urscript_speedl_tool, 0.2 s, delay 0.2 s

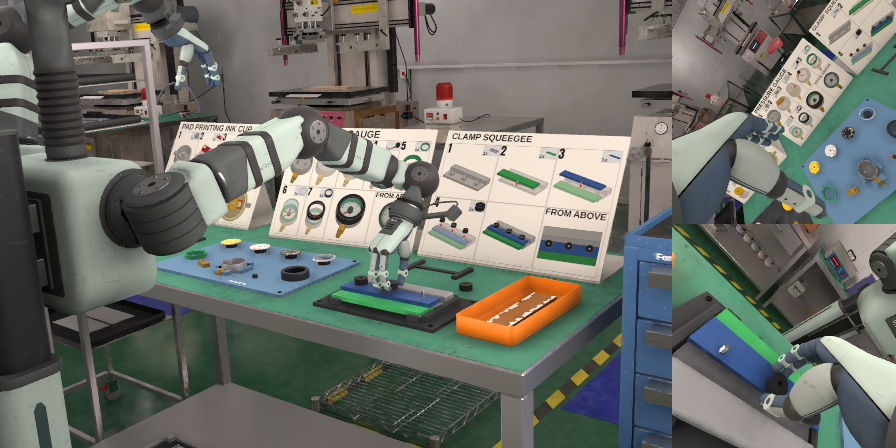R 77 449 1360, 0 100 0, -76 -1 -65, 27, tips 12 19 104, 20 57 105, 6 59 105, -9 36 47. L -288 79 1608, 0 100 0, -64 0 -77, 81, tips 13 10 103, 18 -89 104, 3 -89 105, -11 -90 102. Base. Camera 1298, -1 24 97, 100 6 0

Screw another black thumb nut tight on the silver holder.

speedl(in_tool([-0.004, -0.006, 0.001, 0.05, 0.01, -2.18]), a=5) # right
rq_move(145) # right
set_thumb([0.000, 0.000, 0.000]) # right
set_index([0.000, 0.000, 0.000]) # right
set_middle([0.000, 0.000, 0.000]) # right
set_ring([0.000, -0.004, 0.005]) # right
speedl(in_tool([-0.005, 0.001, 0.000, 0.00, 0.00, 0.00]), a=5) # left
rq_move(0) # left
set_thumb([0.000, 0.000, 0.000]) # left
set_index([0.000, 0.000, 0.000]) # left
set_middle([0.000, 0.000, 0.000]) # left
set_ring([0.000, 0.000, 0.000]) # left
set_base([0.000, 0.000, 0.00])
